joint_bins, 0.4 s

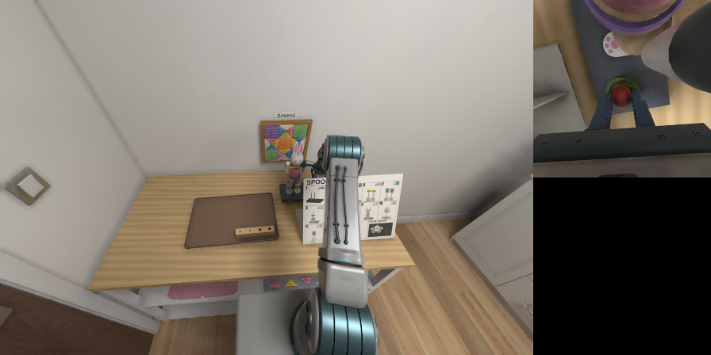R joints 13 61 -5 72 16 51 -109, 670 -141 821, 0 14 -99, 99 -12 -1, 27. Torso joints 547. Base. Camera 5 145 1562, 71 -5 -70, -7 -100 0

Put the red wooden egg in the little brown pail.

128 128 128 128 128 128 128 97 128 128 128 128
